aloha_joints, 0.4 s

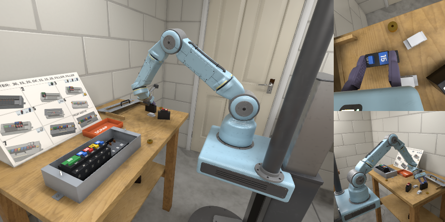R joints -4 49 -10 99 -72 61 -59, 580 -165 963, -7 -74 -67, -100 10 0, 44. Torso joints 595. Camera 104 747 1325, 35 -86 -37, -91 -40 6
[-0.075, 0.859, -0.171, 1.732, -1.258, 1.057, -1.037, 0.61, 0.595]

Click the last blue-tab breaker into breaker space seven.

[-0.075, 0.856, -0.171, 1.729, -1.257, 1.061, -1.045, 0.47, 0.595]
